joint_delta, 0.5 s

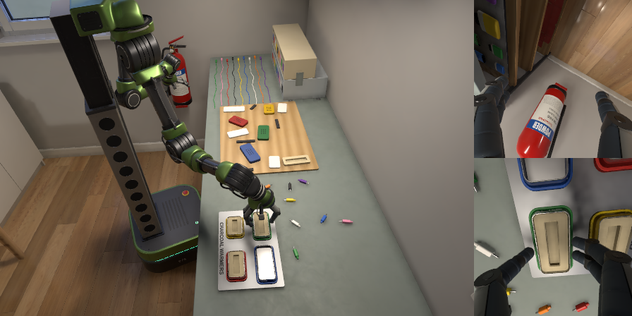R joints 70 20 88 30 -82 132, 314 -718 900, -1 0 -100, -94 34 1, 56, tips 0 -37 145, 12 36 146, -12 36 147. L joints 33 -23 128 -28 -111 -35, 282 427 865, 33 35 -88, -94 6 -33, 126, tips 0 75 145, 12 -74 147, -12 -74 147. Torso joints 651. Base. Camera 21 -1331 1813, 25 70 -67, 92 -38 -6

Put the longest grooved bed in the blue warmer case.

R419510548555381423501t500500500i500501500m500501500 B500500500
